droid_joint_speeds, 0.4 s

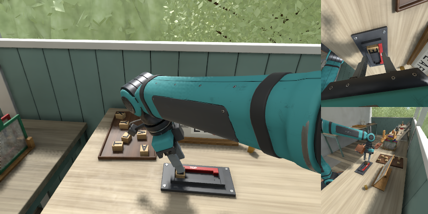R joints -53 -6 113 -20 89 132, 400 320 65, 10 -41 -90, 97 24 0, 42. Camera -29 231 475, 83 28 -48, 32 -95 0

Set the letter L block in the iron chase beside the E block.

[-0.10, -0.01, -0.04, -0.16, -0.22, -0.71, 0.62]
